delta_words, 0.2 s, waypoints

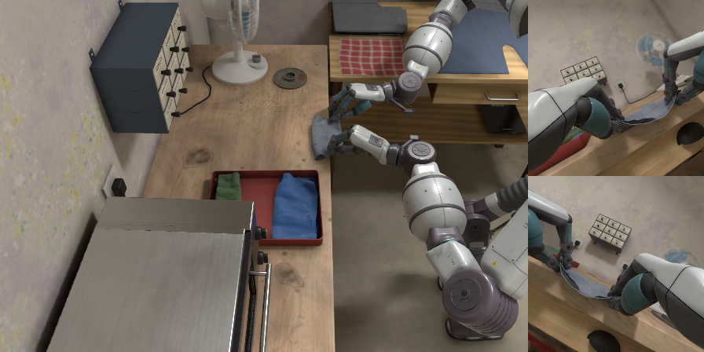R 191 1014 1184, -74 65 -17, -66 -75 -3, 0, tips 22 46 154, 33 62 155, 7 60 154. L 175 1003 1025, -68 65 34, 63 76 -19, 0, tips 22 -47 154, 33 -62 155, 6 -61 154. Base. Camera 1855, -3 74 67, 100 4 0

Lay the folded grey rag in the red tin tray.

R left 4 up 26 tipaway 0t501524491i496484493m500494497 L left 4 up 25 near 1t503475490i496517492m500506497 B500500500
